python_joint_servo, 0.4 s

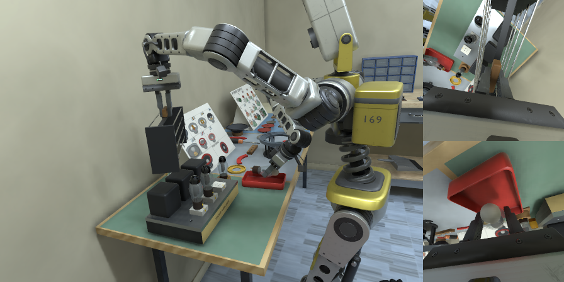R joints 83 -1 -124 126 -145 98 138, 302 0 52, 64 0 -77, -1 100 0, 43. L joints -37 139 39 73 128 -94 141, 481 351 373, 0 1 -100, 81 59 0, 14. Torso joints 462. Base. Camera -163 972 556, 58 -76 -31, -81 -58 -9
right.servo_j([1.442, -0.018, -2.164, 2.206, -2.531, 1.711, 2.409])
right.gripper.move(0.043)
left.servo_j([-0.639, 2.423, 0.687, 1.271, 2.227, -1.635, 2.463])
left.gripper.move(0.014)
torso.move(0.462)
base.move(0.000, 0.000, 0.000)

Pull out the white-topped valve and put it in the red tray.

right.servo_j([1.389, -0.035, -2.232, 2.145, -2.592, 1.675, 2.432])
right.gripper.move(0.055)
left.servo_j([-0.638, 2.423, 0.688, 1.270, 2.228, -1.637, 2.463])
left.gripper.move(0.000)
